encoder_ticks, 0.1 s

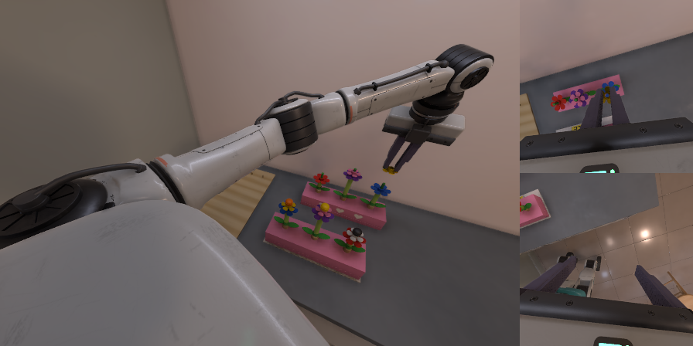R joints -29 130 54 112 128 -92 51, 366 -246 339, 0 0 -100, 0 -100 0, 128. L joints 90 9 -65 45 59 -97 49, 677 151 239, 26 9 -96, 32 -95 0, 16. Torso joints 391. Base. Head 51 40. Camera 124 66 551, 48 60 -64, 78 -63 0
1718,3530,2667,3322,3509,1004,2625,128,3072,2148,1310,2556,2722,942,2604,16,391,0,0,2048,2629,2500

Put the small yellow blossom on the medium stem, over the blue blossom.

1718,3529,2667,3322,3509,1004,2625,128,3061,2139,1308,2542,2715,961,2599,10,391,0,0,2048,2629,2500
